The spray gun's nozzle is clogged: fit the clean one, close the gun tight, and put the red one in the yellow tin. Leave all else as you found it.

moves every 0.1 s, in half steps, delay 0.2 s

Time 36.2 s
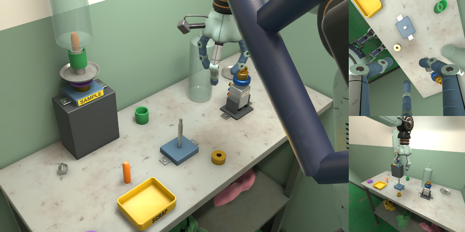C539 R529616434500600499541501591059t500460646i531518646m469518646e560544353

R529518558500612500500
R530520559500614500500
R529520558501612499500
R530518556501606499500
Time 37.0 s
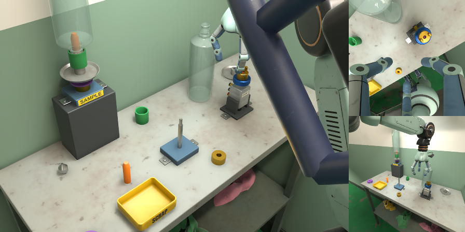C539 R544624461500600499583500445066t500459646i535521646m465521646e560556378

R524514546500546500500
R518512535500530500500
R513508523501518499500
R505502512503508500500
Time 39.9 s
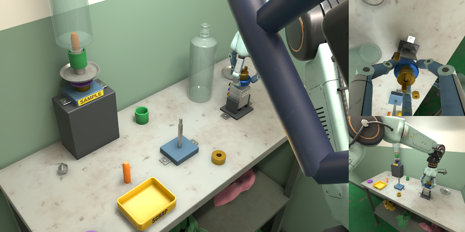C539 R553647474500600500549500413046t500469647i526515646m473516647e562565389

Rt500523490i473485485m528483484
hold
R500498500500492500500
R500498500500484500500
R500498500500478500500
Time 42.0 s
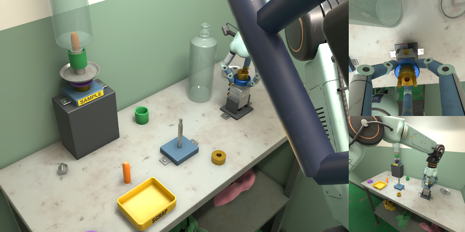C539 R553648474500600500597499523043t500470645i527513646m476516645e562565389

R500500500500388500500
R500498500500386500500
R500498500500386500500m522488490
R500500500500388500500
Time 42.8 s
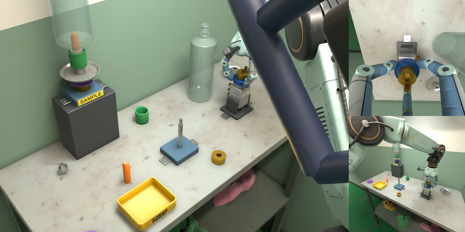C539 R553647474500600500454500589043t500470646i527514646m475515645e562565389

R501500499500388500500
R501498499500386500500
R501498499500388500500
R501500499501388499500
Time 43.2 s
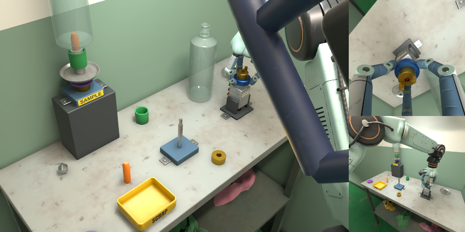C539 R553647474500600500406500535043t500471645i526515646m475515646e562565389

R501500499501386499500
R501498499500388500500
R501498499500388500500
R501500499500390500500
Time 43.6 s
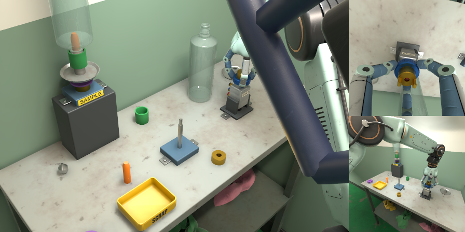C539 R553647474500600500418500443043t500471645i526515646m475515646e562565389

R501500499500406500500
R501498499500426500500t500513495i482489492m518491492
R501498499501452501500t500505499i494496498m506497498
R503500500501474501500t500499500i501501500m499501500
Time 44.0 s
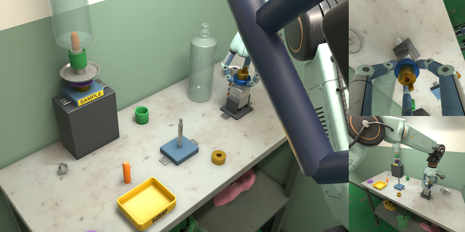C539 R552647474500600500468500405043t500470645i526515646m475515646e562565389

Rt500497500i503501500m498502500
Ri503501500m499502500
hold
hold
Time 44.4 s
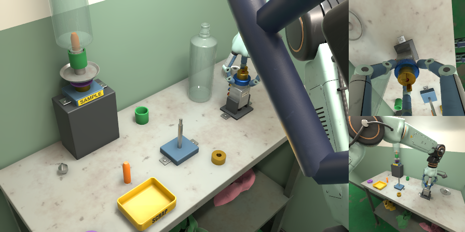C539 R553647474500600500485500401049t500468646i528516646m471516646e562565389

R499496499500506500500
R499496499500514500500
R500496500500536500500
R500498500499562499500t500499500i501501500m498500500
R500500500499588499500t500498501
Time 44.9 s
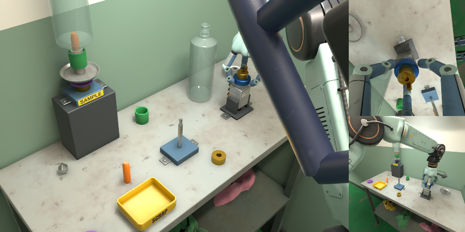C539 R553647474500600500480500402051t500467646i529516646m471517646e562565389

R500502500500608500500i502501501
R500500500500616500500t500498501
R500500500500620500500m499501500
R500500500500618500500
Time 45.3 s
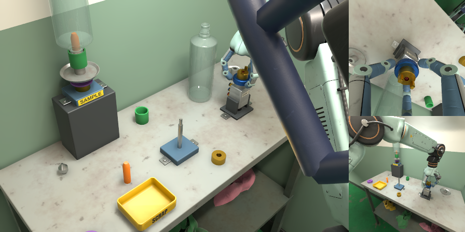C539 R553647474500600500427500432053t500465646i530517646m470517646e562565389

R500500500499618501500
R500500500499618501500
R500500500500620500500
R500500500500618500500
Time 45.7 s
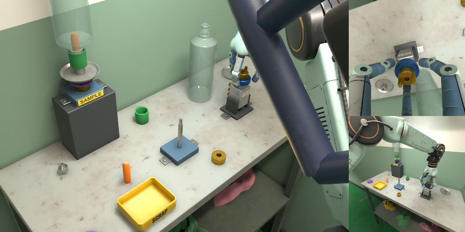C539 R553647474500600500401500515056t500464647i531518647m469518646e562565389

R500500500499620501500
R500500500499620501500
R500500500500618500500
R500500500500620500500
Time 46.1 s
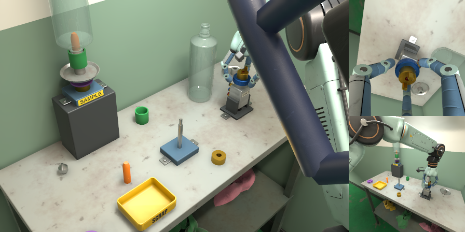C539 R553647474500600500460500592056t500464647i531518647m469518646e562565389

R500500500499618501500
R500500500499620501500
R500500500500620500500
R500500500500620500500
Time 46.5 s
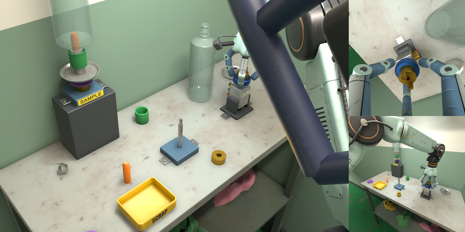C539 R553647474500600500536500593056t500464647i531518647m469518646e562565389

R500500500500614500500
R500500500500598500500
R500500500500576500500t500505500i495498500m503498501
R500500500499548501500
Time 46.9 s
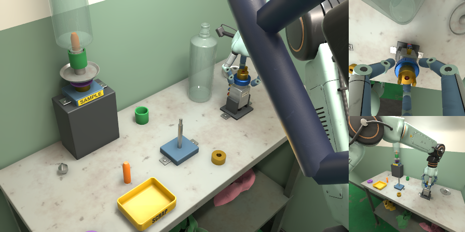C539 R553647474500600500595500531056t500464647i531518647m469518646e562565389

R500500500500522500500t500505500i495498500m504498500
R500500500500504500500t500501500i496498500m505497500
R500500500500488500500t500508497i490494496m510494496
R500500500500464500500t500516494i480488491m519489492
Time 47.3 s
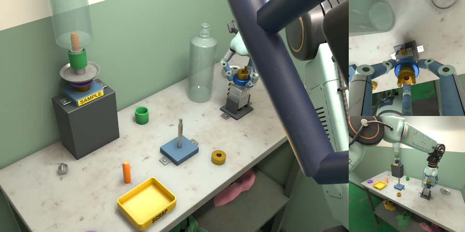C539 R553647474500600500600500491048t500468647i527516647m472516647e562565389

R500500500500438500500t500520492i477486488m522488489
R500498500500410500500t500518493i480487490m520489490
R500498500500392500500t500517494m519489491
R501498499500384500500t500516494i481488491m519490492
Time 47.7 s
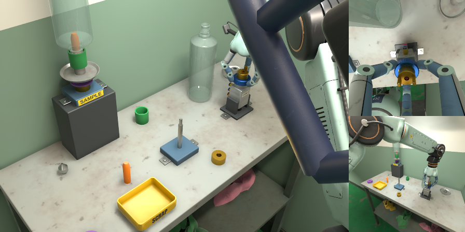C539 R553647474500600500597500526044t500470646i525515646m474515646e562565389

R501498499501382499500
R501498499501380499500
R501498499500382500500
R500498500500382500500
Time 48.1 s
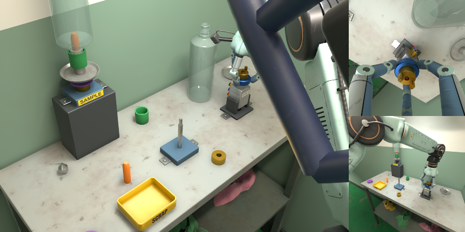C539 R553647474500600500551500586044t500470646i525515646m475515646e562565389

R500498500500382500500
R501498499500382500500
R501498499500382500500
R501498499500382500500
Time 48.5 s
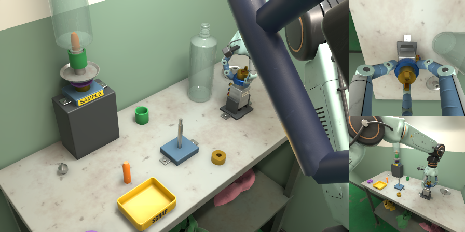C539 R553647474500600500465500594044t500470646i525515646m474515646e562565389

R501498499500382500500i482486491
R500498500501380501500
R500498500501380501500
R501498499501380499500
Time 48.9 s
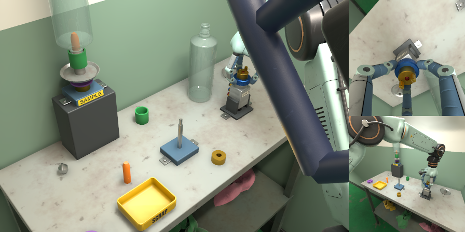C539 R553647474500600500405500532044t500470646i525516646m474515646e562565389

R501498499501382499500
R501498499500382500500
R501498499500386500500
R501498499500402500500
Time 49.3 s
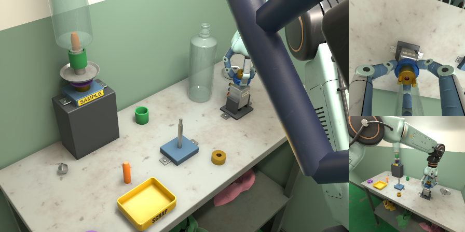C539 R553647474500600500423500437044t500470646i525515646m474515646e562565389

R501498499500422500500t500511496i487490494m514492494
R501498499500452500500t500504499i495497499m505497499
R501498499500476500500t500499500i501501500m499501500
Rt500497500i503502500m498502500
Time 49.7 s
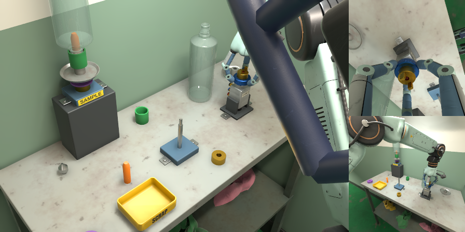C539 R553647474500600500478500402044t500470646i525515646m474515646e562565389

Rt500497500i504502500m498503500
Ri503501500
Rm499501500
Rt500499500i502500500m498501500
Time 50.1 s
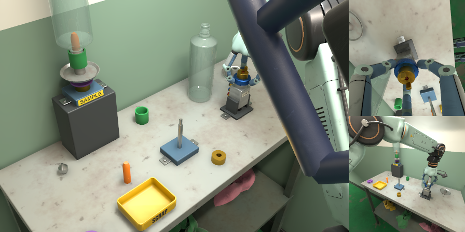C539 R553646474500600500485500401050t500467646i528517646m471517646e562565389

R499500501500504500500t500499500
R499500501500514500500t500499500
R500500500500538500500t500499500i501501500m499500500
R500500500500562500500
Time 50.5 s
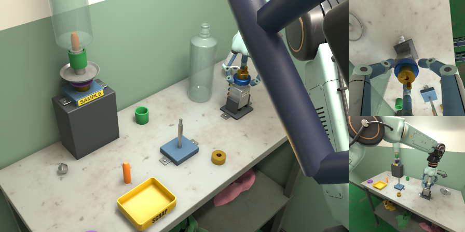C539 R553646474500600500480500402054t500465646i530517646m469518647e562565389

R500500500500588500500
R500500500500608500500
R500500500500616500500
R500500500500616500500
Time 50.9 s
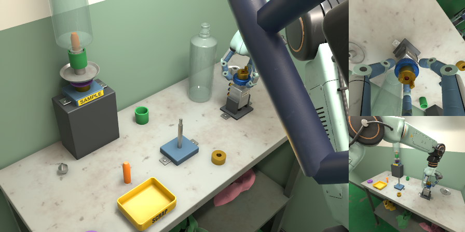C539 R553646474500600500434500425055t500464646i531518646m469518647e562565389

R500500500500618500500
R500500500499620501500
R500500500499620501500
R500500500499618499500
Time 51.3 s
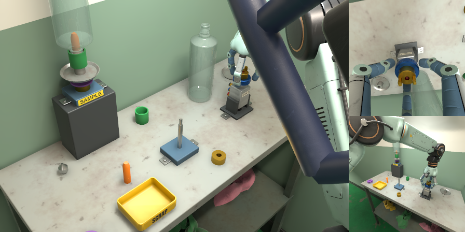C539 R553646474500600500401500515056t500464646i531518646m469518647e562565389

R500500500499618499500
R500500500500618500500
R500500500501618501500
R500500500500618500500
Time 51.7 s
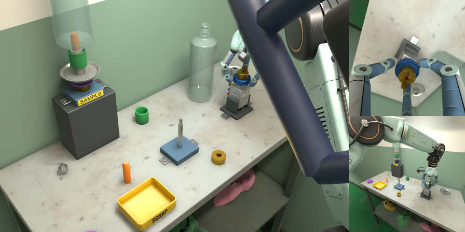C539 R553646474501600500441500581056t500464646i531518646m469518647e562565389

R500500500499618501500
R500500500499620501500
R500500500500620500500
R500500500500620500500
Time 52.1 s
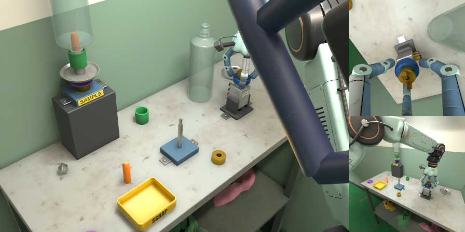C539 R553646474500600500525500597056t500464646i531518646m469518647e562565389

R500500500500620500500
R500500500500616500500
R500500500500596500500
R500500500500576500500t500504500i496497500m504497500
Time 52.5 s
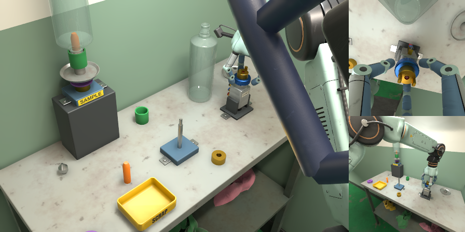C539 R553646474500600500591500540056t500464646i531518646m469518647e562565389

R500500500500548500500
R500500500500524500500t500504500m504497500
R500500500500504500500t500504500i496498500m504498500
R500500500500488500500t500508498i490494497m511494497
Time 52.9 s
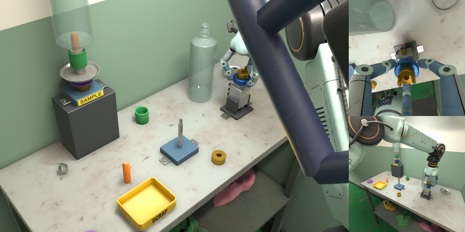C539 R553646474500600500600500493049t500467646i528516646m472516647e562565389

R500500500500464500500t500517494i479488490m521488490
R500500500500438500500t500522490i473484485m527485485
R500500500500410500500t500519492i477486488m524487488
R500498500500392500500t500517494i479487490m522489490
